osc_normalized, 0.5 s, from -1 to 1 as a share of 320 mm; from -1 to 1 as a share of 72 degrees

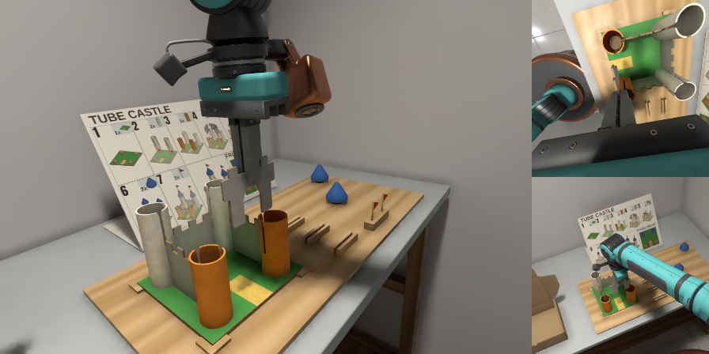R 527 97 195, 0 -1 -100, 99 -14 0, 3. Camera 292 397 313, 54 -78 -32, -83 -55 -7

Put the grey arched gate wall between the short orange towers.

[0.010, 0.026, -0.017, 0.000, 0.000, 0.000, 1.00]
